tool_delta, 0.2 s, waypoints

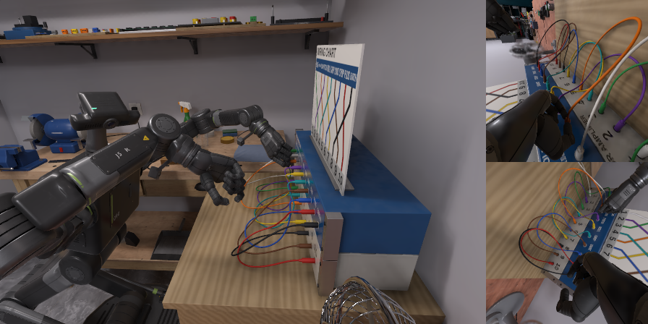R -31 317 481, 51 56 -65, 60 31 74, 12, tips 18 27 106, 17 66 108, 6 44 74, -10 40 66, -21 39 60. L 154 371 814, 80 60 1, 10 -16 98, 2, tips 17 -35 106, 18 -57 108, 7 -46 63, -10 -43 56, -22 -42 51. Base. Camera 513, -2 41 91, 100 4 0

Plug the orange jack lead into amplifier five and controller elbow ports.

R500500500500500500501t500500501i500500500m500500500r500500499l500500500 L498500503500500500498t501495498i501506496m500500500r500500500l500500500 B500500500
